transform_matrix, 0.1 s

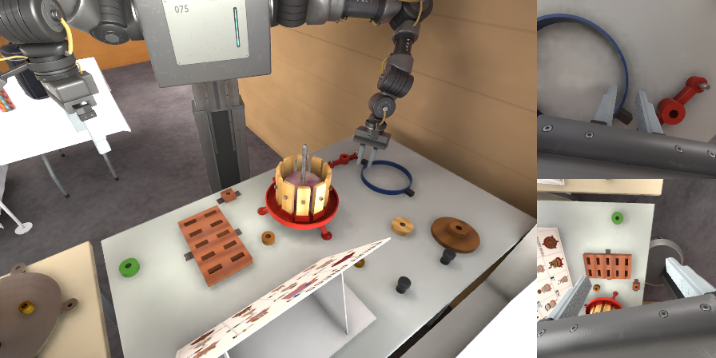R 459 -280 380, 0 0 -100, -84 -54 0, 110. L 308 472 38, 16 -17 -97, -74 -67 0, 28. Base. Camera 1011 -44 669, -74 16 -65, 24 97 -3
right matrix: 0.537 -0.844 0.002 0.459 -0.844 -0.537 0.000 -0.280 0.001 -0.002 -1.000 0.380; gripper: 0.110
left matrix: 0.655 -0.738 0.162 0.308 -0.718 -0.674 -0.172 0.472 0.236 -0.003 -0.972 0.038; gripper: 0.028
base: 0.000 0.000 0.000

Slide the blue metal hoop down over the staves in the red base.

right matrix: 0.537 -0.844 0.001 0.460 -0.844 -0.537 0.000 -0.280 0.001 -0.001 -1.000 0.380
left matrix: 0.655 -0.738 0.163 0.308 -0.718 -0.674 -0.172 0.472 0.237 -0.005 -0.972 0.022; gripper: 0.000
